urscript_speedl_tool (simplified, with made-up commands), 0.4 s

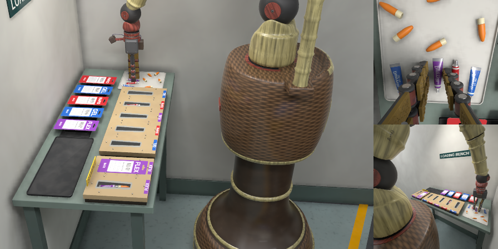R -203 848 1675, 1 100 -1, 4 -1 -100, 23. Camera 871, 2 54 84, 100 -3 0

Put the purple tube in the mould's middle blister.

speedl(in_tool([0.000, 0.000, 0.000, 0.00, 0.00, 0.00]), a=5)
rq_move(232)
